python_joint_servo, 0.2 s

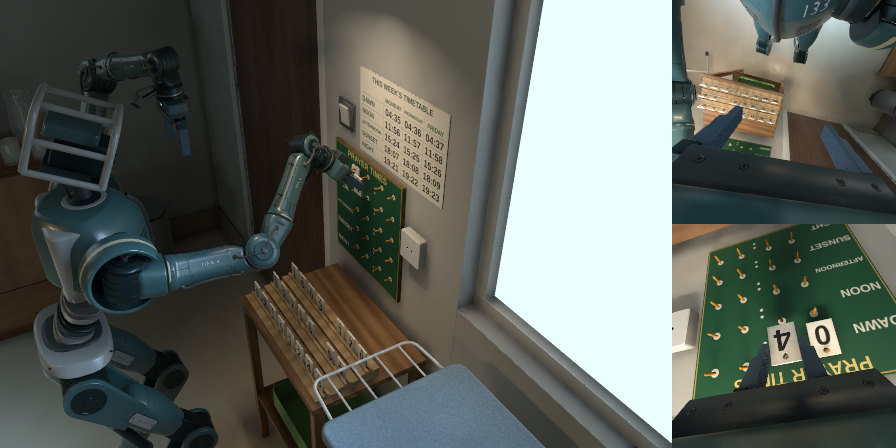R joints 81 6 -38 62 24 -89 30, 712 -120 1099, 71 -2 -70, 4 100 0, 39. L joints 158 18 -104 86 -27 104 -112, 285 46 1265, 0 0 -100, 0 100 0, 110. Torso joints 331. Camera -58 -1370 1930, 41 73 -55, 86 -50 -2
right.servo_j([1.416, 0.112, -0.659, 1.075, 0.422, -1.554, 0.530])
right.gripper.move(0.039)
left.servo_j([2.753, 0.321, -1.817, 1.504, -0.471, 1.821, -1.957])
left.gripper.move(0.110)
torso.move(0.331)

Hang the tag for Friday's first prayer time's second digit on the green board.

right.servo_j([1.420, 0.109, -0.659, 1.062, 0.421, -1.546, 0.527])
right.gripper.move(0.030)
